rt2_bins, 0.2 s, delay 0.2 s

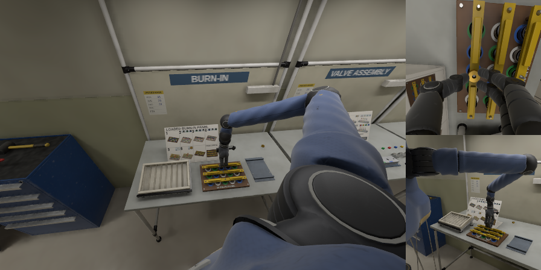R 561 -554 78, -1 1 -100, -87 50 1, 16, tips 0 -20 177, 15 18 178, -15 18 178. Base. Camera 124 -60 888, 62 -45 -64, -59 -81 0

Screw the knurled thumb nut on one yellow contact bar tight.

0 127 127 128 126 128 55 230 128 128 128 128 128 128 128 128 128 128 128 128
